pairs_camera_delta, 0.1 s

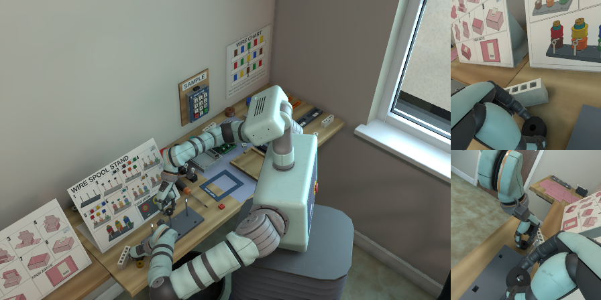R -210 226 1728, 22 85 48, -70 48 -53, 15, tips 13 20 104, 13 58 105, 6 37 56. L -316 391 1699, -8 50 86, 96 -18 19, 14, tips 13 -20 104, 13 -57 105, 6 -37 53. Base. Camera 1441, 0 -74 -67

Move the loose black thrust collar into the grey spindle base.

R: position x=+0 y=+19 z=+17 grip=-14 thumb thumb_x=+0 thumb_y=+6 thumb_z=-1 index index_x=+1 index_y=-6 index_z=-1 middle middle_x=+0 middle_y=+0 middle_z=+0 | L: position x=+0 y=+1 z=+0 rotation rx=-0.1 ry=+0.0 rz=+0.1 grip=-14 thumb thumb_x=+0 thumb_y=-11 thumb_z=-2 index index_x=+1 index_y=+10 index_z=-2 middle middle_x=+0 middle_y=+0 middle_z=+0 | base forward=+0 left=+0 turn_left=+0.0
